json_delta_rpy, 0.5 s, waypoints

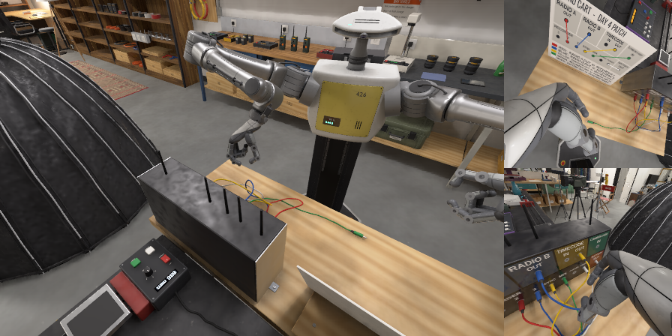R 505 -279 1062, 36 28 -89, 33 -93 -16, 13, tips 16 30 122, 18 72 123, 7 47 80, -11 44 71. L 590 242 1184, -45 -75 -49, -64 -11 76, 13, tips 16 -30 122, 18 -72 124, 6 -46 80, -11 -43 71. Base. Camera 1086 -17 1576, -71 -29 -64, -36 93 -3

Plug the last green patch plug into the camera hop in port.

{"right": {"position": {"x": 2.5, "y": 203.4, "z": 0.1}, "rotation": {"roll": -3.9, "pitch": -1.9, "yaw": 25.8}, "grip": 0.13, "thumb": {"thumb_x": 0.2, "thumb_y": -0.5, "thumb_z": 0.1}, "index": {"index_x": -0.1, "index_y": 0.1, "index_z": 0.0}, "middle": {"middle_x": -0.4, "middle_y": 0.4, "middle_z": -0.6}, "ring": {"ring_x": 0.0, "ring_y": 0.0, "ring_z": 0.1}}, "left": {"position": {"x": -0.1, "y": 1.0, "z": -0.1}, "thumb": {"thumb_x": 0.1, "thumb_y": 0.0, "thumb_z": -0.4}, "index": {"index_x": 0.0, "index_y": 0.3, "index_z": -0.3}, "middle": {"middle_x": -0.1, "middle_y": -0.4, "middle_z": -0.1}, "ring": {"ring_x": 0.0, "ring_y": -0.1, "ring_z": -0.3}}}
